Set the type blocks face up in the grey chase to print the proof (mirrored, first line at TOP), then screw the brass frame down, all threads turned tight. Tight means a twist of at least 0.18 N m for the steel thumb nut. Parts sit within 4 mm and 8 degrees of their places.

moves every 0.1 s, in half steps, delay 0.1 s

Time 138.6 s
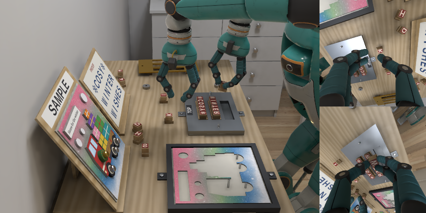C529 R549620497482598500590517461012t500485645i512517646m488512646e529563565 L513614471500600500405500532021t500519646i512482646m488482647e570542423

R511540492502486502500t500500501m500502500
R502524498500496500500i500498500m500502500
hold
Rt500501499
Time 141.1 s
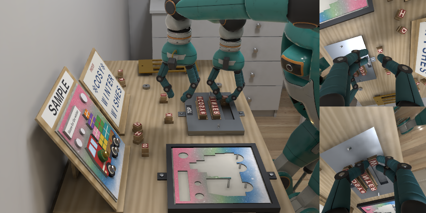C529 R549630499498600497594501466015t500484645i512517646m488514646e528572572 L513614471500600500405500532022t500520646i512481646m488481647e570542423

Rt500499500i500499500
Rt500498500i500502500m500502500 Li500496500
Rt500498500
hold
Rt500499500i500501500m500502500
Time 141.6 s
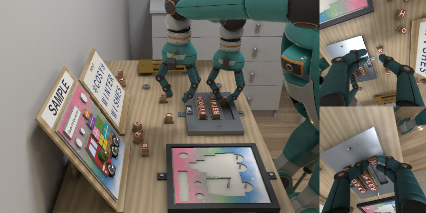C529 R549630499498600497594501466018t500482645i512518646m488516646e528572572 L513614471500600500405500532029t500523646i512478646m488478647e570542423

R500488500i500499500 L497500509
R500470500 L492502526
R497450507500512500500i500499500 L484504551
R490436514500530498500m500501500e503456516 L479508577e464502565
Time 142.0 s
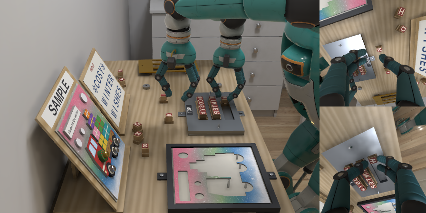C529 R549625499498600498594501465019t500481646i512518646m488517646e528569572 L512614475500600500405500532029t500523646i512478646m488478647e567542428

R484446525500550498500i500501500 L474508596500500498500
R477472532500570498500 L470508609
R474492537497584496500 L471516602
R472498539497588496500 L476526583
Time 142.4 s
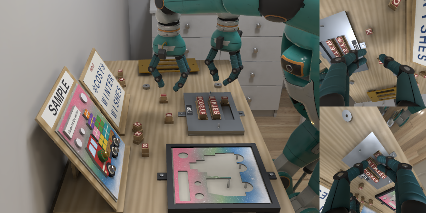C529 R545616505498600498570500429020t500481645i512518646m488518646e528563580 L506616496501600500405501532029t500523646i512478646m488478647e558545447

R474498539500586498500e504488546 L483532556500500500500
R474498537500586498500e507484539 L493530528
R474498537500586498500 L499520506
R474498539499588496500 L500508498
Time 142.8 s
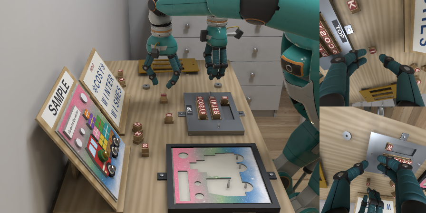C529 R539616513498600498513498401020t500481645i512518646m488518646e529561589 L503622506502600500405502532029t500523646i512478646m488478647e555550455

R474500539499586496500
R472498539500586498500
R472498539500588498500e513484538
R474498537500588498500 L500500500
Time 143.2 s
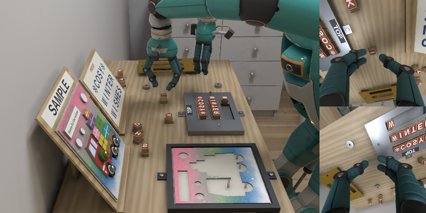C529 R533615523499600499443499418020t500481645i512518646m488518646e531559598 L503623506501600500405501532029t500523646i512478646m488478647e555550454

R474496537500586500500
R474498539500586500500
R474498539500586498500
R474498539500586498500
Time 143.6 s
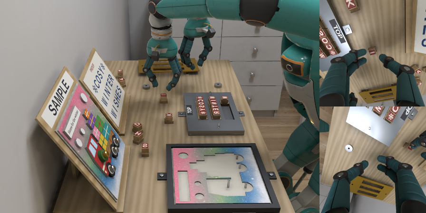C529 R527615531499600499405499470020t500481645i512518646m488518646e534558606 L503623506501600500405501532029t500523646i512478646m488478647e555550454

R472498539500586498500e514492532
R472498537500586500500e517486528
R474496537500586500500
R474496537500586500500
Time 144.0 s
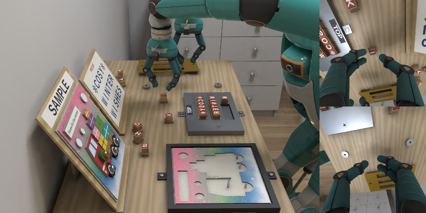C529 R521614538499600500404500527020t500481645i512518646m488518646e538555613 L503623506501600500405501532029t500523646i512478646m488478647e555550454

R474498539500586498500
R474498539500586498500
R475498535500580500500
R478498528500568500500e513490516
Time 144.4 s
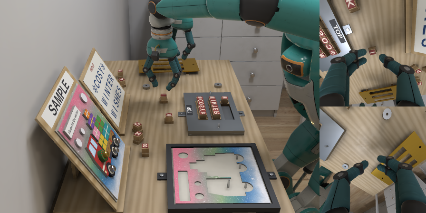C529 R515614548500600500444500583020t500481645i512518646m488518646e541555618 L503623506501600500405501532029t500523646i512478646m488478647e555550454

R484498523500552500500
R489500516502534500500
R493500509502520500500
hold
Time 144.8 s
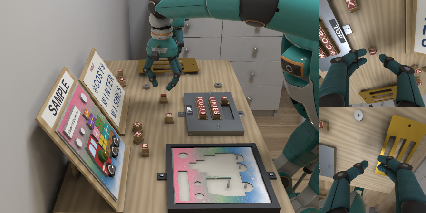C529 R513614551500600500471500596020t500481645i512518646m488518646e542554620 L503623506501600500405501532029t500523646i512478646m488478647e555550454

hold
hold
L500514500
L500530500
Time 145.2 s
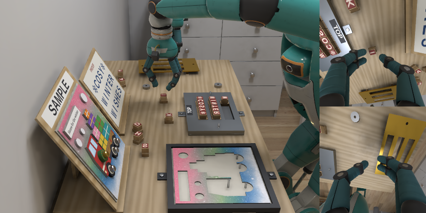C529 R513614551500600500472500596020t500481645i512518646m488518646e542554620 L503623506501600500405501532029t500523646i512478646m488478647e555551454

L500538500500502498500
L500536500
L500530500
L500522500
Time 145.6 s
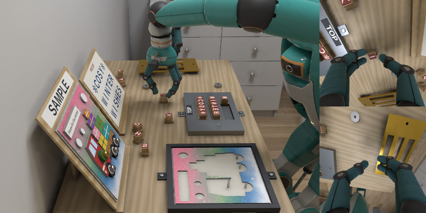C529 R513614551500600500471500596020t500481645i512518646m488518646e542554620 L503631506502600500406502533029t500523646i512478646m488478647e553555455

hold
L500504500
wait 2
Lt500494500i500505500m500506500
hold
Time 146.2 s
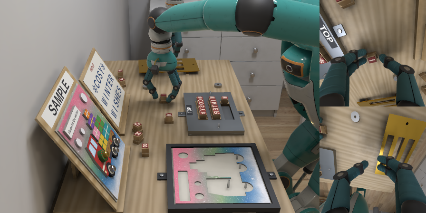C529 R513614551500600500471500596020t500481645i512518646m488518646e542554620 L503633506502600500406502533029t500523646i512478646m488478647e553556455

Lt500494500
Lt500498499i500501500m500502499
Lt500494498i500504499m500505498
Lt500491497i500506499m500507498
